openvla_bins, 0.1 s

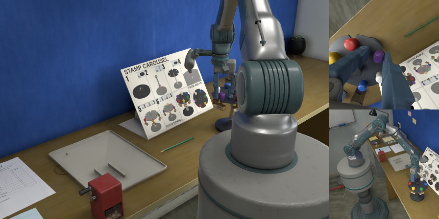R 215 -57 1478, 1 91 42, -99 -6 15, 37. Base. Camera 755, -1 -90 -43

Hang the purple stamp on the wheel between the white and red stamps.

126 125 127 128 128 128 104 128 128 128
